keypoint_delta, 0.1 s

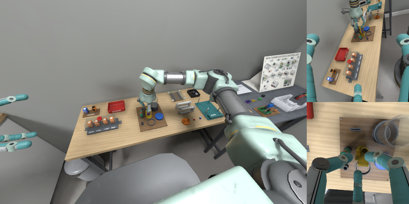R -43 466 448, -11 97 22, 96 16 -21, 32, tips 0 -19 147, 20 11 147, -25 15 146. L -372 258 167, 70 42 58, 67 -9 -74, 142, tips 0 82 147, 71 -41 147, -71 -41 147. Base. Camera 581, 0 70 72, 100 0 0

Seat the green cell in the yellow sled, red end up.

R497486497490498498500500506t500500500i500500500m500500500 L500500500500500500500500500 B500500500
